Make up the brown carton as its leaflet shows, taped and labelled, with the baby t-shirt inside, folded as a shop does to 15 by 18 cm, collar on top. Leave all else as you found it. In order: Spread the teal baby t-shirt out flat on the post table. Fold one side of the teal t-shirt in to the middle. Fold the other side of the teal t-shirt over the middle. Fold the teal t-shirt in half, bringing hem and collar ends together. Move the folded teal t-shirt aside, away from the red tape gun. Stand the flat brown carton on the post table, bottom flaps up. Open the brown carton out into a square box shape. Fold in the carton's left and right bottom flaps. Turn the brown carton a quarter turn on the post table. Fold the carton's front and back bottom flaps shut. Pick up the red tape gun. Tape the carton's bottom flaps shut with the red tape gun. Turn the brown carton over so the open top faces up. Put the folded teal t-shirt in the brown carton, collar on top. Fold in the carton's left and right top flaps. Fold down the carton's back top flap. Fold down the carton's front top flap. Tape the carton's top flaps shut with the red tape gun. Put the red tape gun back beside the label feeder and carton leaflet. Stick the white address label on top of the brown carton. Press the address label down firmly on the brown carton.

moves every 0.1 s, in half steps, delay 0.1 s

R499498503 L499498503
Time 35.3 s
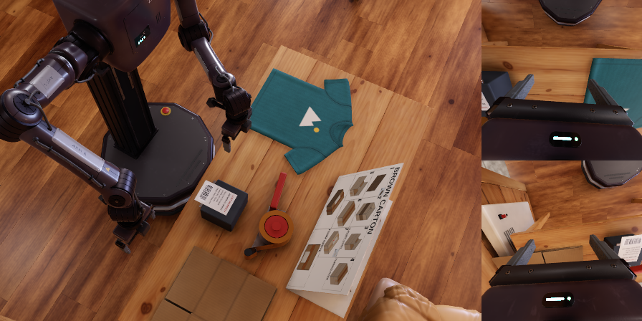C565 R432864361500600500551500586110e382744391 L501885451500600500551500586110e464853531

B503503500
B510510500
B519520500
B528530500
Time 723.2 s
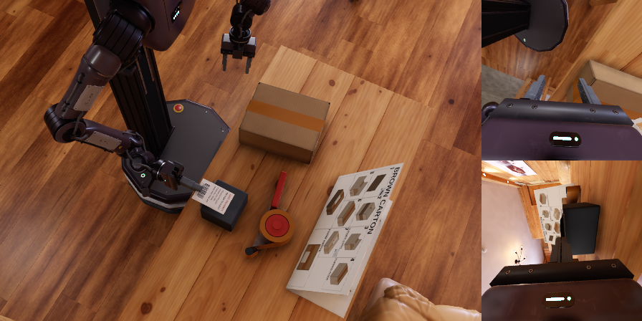C565 R474885404590500456500600500000e382817427 L500870506491597477599507492066e534788589

R493490505e494494500
R491492505
R491492505
R491492505
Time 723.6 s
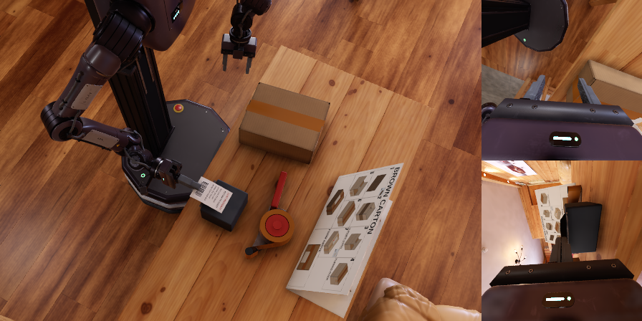C565 R472883405590500456500600500000e381815426 L500870506491597477599507492066e534787589

R493492505
R495494504
R496496501
hold
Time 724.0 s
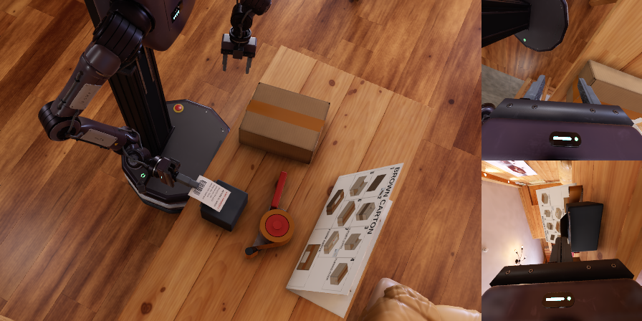C565 R471882405590500456500600500000e380814426 L500870506491597477599507492066e534787589

hold
R499498503
hold
hold
hold
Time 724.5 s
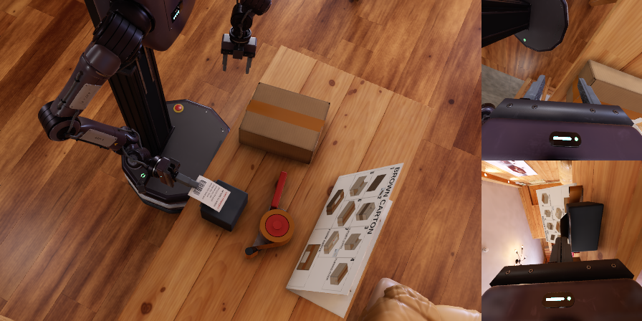C565 R471882405590500456500600500000e380814426 L500870506491597477599507492066e534787589

R501498502
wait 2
R499498503
R499496503
R499494503
R499488503
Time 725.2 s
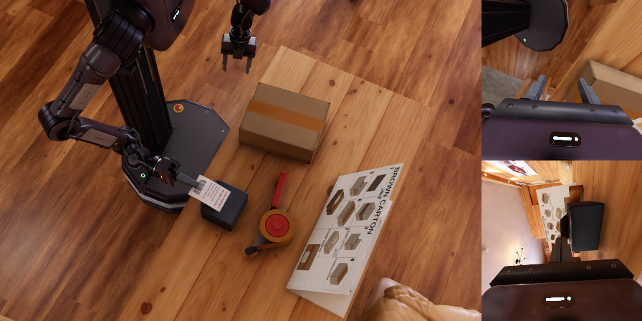C565 R471881405590500456500600500000e380814426 L500870506491597477599507492066e534787589

R499482503e489488498
R499478503e485486499
R499474504e485482495
R501470504
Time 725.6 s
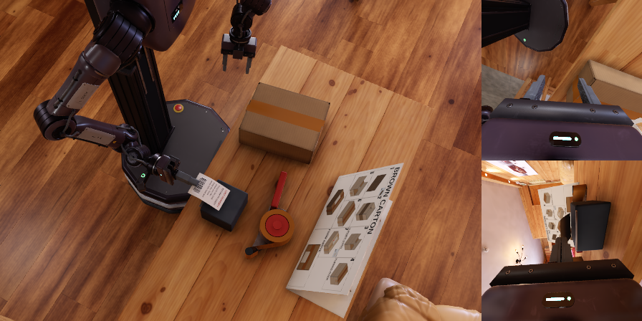C565 R471878406590500456500600500000e378812425 L500870506491597477599507492066e534788589

R501468502
R501468502
R501466504 L499500503500500500497
R502466506 L501498502
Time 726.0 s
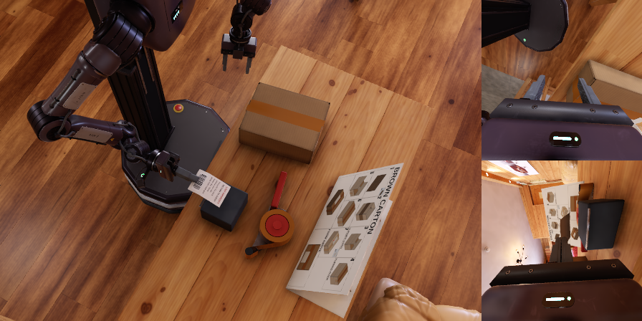C565 R472870406590501456500600501000e375806421 L500870506491597477599507492066e534788589

R501468504500500500500 L504498499
R501472504 L509498497
R504472505 L513498494499502498495
R505474509501500502500 L518498492499504498500
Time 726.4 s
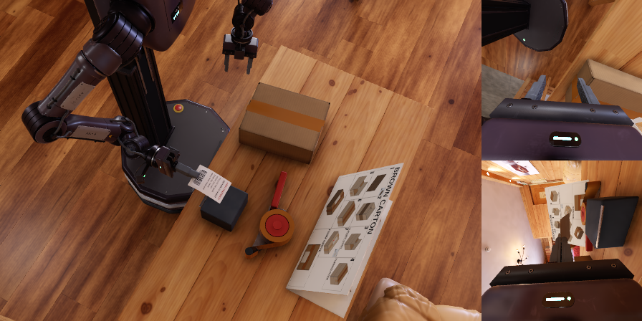C565 R473864407590501456499600501000e375802418 L502870505491597477599507491058e535787589

R509476514 L522498490500504500497
R518476521501498502500 L526496489500502500500
R524474527501496502500 L530496488501504497497
R528474533501496502500 L533496484
